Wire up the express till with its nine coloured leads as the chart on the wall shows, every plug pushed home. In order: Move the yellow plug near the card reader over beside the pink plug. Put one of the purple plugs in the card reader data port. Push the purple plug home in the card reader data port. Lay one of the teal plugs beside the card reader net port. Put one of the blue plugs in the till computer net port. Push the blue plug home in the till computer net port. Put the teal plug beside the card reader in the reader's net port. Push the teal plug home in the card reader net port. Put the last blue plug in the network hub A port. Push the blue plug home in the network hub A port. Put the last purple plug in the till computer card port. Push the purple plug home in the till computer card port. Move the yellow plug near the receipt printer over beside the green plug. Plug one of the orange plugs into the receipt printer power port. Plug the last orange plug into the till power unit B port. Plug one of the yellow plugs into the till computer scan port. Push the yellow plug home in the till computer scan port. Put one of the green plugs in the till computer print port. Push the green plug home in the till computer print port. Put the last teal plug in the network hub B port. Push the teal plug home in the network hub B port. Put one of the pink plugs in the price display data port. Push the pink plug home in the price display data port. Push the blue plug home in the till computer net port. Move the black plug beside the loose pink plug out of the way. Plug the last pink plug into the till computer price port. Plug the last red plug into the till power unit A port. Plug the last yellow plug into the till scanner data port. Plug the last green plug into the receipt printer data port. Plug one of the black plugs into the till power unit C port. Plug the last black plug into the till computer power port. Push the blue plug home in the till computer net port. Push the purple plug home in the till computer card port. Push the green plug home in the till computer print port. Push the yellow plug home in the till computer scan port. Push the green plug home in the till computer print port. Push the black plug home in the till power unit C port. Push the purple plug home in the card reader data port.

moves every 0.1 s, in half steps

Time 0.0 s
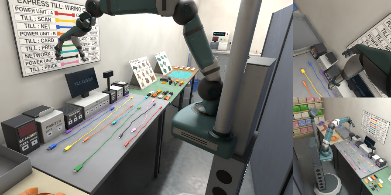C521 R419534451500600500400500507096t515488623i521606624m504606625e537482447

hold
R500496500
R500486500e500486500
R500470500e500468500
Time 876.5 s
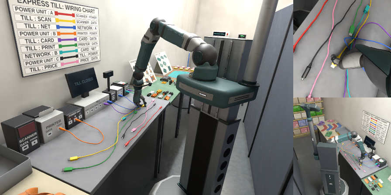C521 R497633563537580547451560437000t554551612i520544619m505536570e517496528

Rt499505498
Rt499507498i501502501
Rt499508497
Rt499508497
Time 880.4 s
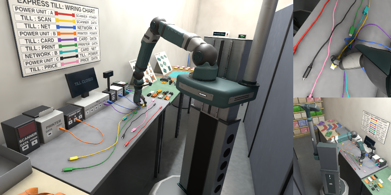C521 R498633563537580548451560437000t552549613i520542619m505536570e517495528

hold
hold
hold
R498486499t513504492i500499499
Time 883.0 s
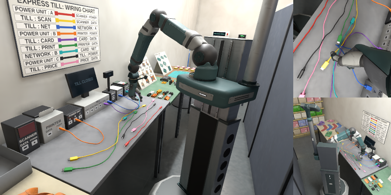C521 R489620557537580548451560437000t559555610i520547621m505536570e516485520

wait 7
Rt500502499
hold
hold
hold
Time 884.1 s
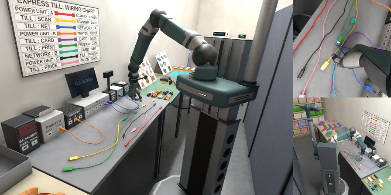C521 R489620557537580548451560437000t553555612i520545619m505536570e516485520

hold
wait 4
R512512507500502500500
R525526516
R533534523
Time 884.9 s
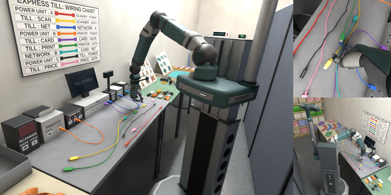C521 R493623559537580547450560438000t553555612i520545619m505536570e516487522

R533536525
R528536520
R518534514
R508530506
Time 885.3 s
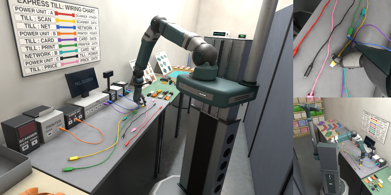C521 R498631563537580547450560438000t553555612i520545619m505536570e518493527

R504524501
R502512500
Ri500500501
Rt499500498
Rt500496499i500499501
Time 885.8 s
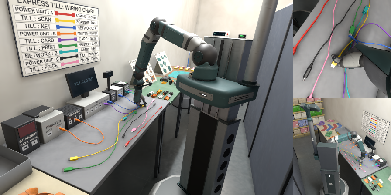C521 R498633563538580547450560438000t554554612i520546620m505536570e517495528

Rt501495501i500497499
R501502498
R503502497t500501500i500499499
Rt499504499i500501500
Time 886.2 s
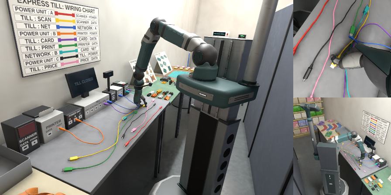C521 R498633562537580547450560438000t555550613i520543619m505536570e517495528

Rt499506498i500502500
Rt499507498
R500502500t499507497
Rt492503502i500501501
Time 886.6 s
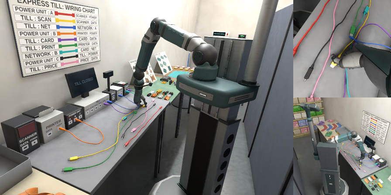C521 R499633562537580547450560437000t555552612i520544619m505536570e517495528

R500502500500500500500t492501503
Rt493498503
Rt495496503
Rt496496502
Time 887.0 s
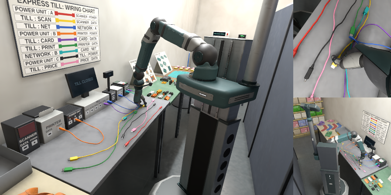C521 R499633562538580547451560437000t551551614i520545620m505536570e517495528

Rt497496502i500500499
Rt497496502
R500502500i500502500
Rt496499502
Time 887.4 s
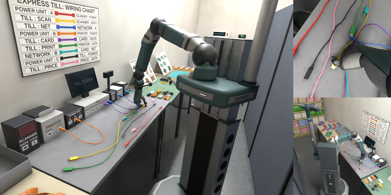C521 R499633562538580547450560437000t551548615i520544619m505536570e517495528

Rt495502501i501504502
Rt494504501i501503502
Rt494507500i501502502
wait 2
R500500500t494501500i499500500
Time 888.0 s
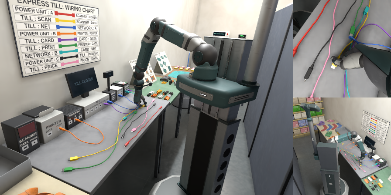C521 R498633562538580547450560437000t550549616i521545620m505536570e517495528

R500498500t493502500
R500496500t492500500
R500496500t492502500i500499499
R500496500
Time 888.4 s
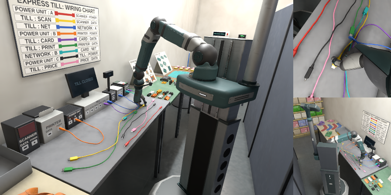C521 R498633562537580547450560437000t548548615i520545620m505536570e517495528

Rt493503500
hold
hold
R509492496500506500500
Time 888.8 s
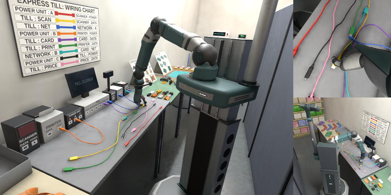C521 R499632562538580547450560438000t548549615i520545619m505536570e517494528

R516482490500512500500
R523478486500516500500
R527482483500518500500
R530486478500516500500
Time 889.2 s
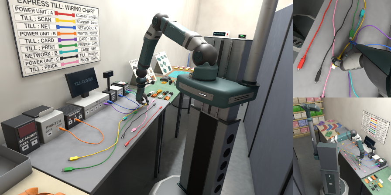C521 R503628559542580543444560443000t548549614i520545619m505536570e520489527

R531490474500514500500
R523484469
R516476465
R507466461500492498500
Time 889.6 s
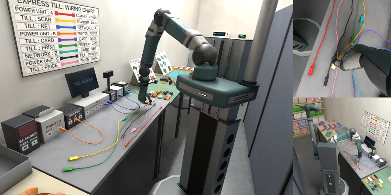C521 R509624552544580541441560447000t548549614i520545619m505536570e522484525

R498460457500486498500
R491458455500484500500
R486458452500482500500
R477466450500480498500
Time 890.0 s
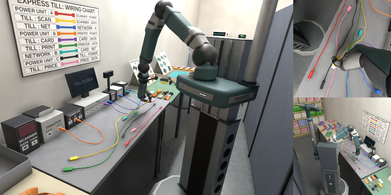C521 R506615542539580546448560439000t548549614i520545619m505536570e522475517

R470476448500482498500
R464486447500482500500
R462488448500482500500
R462488448500484498500
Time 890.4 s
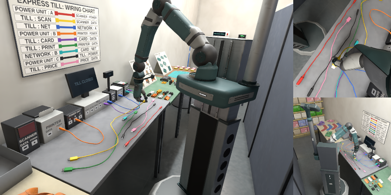C521 R498612531532580551457560433000t548549614i520545619m505536570e518471508

R462488448500484500500
R460492448500484500500
R459498451500488500500
R454506456
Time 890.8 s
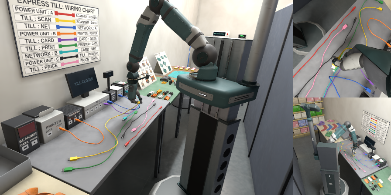C521 R489610520527580554464560429000t548549614i520545619m505536570e514470499

R453514460500502500500
R450520463500506500500
R450522463500508500500
R450524463500508500500
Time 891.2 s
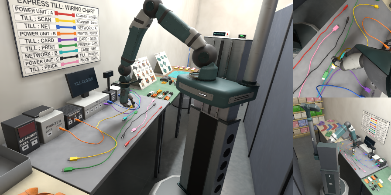C521 R478615512530580552461560430000t548549614i520545619m505536570e507475494

R450524465500508500500
R455520470500508500500
R465516476500506502500
R480508486
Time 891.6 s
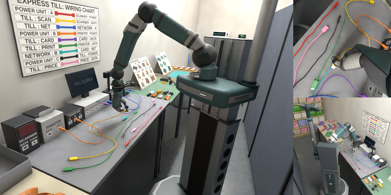C521 R470618506532580551458560432000t548549614i520545619m505536570e501481490

hold
R500500500
hold
R502502501
R501514506
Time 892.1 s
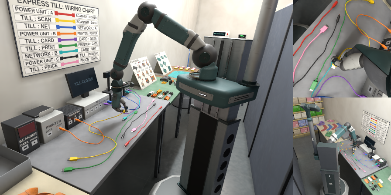C521 R469619506532580551457560432000t548549614i520545619m505536570e501481489

R502530510
R503538514
R503538514
R504532507
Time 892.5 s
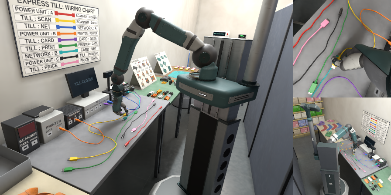C521 R470627508532580551457560432000t548549614i520545619m505536570e498487492

R503524503
R500514502
hold
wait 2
R500502500t496502501
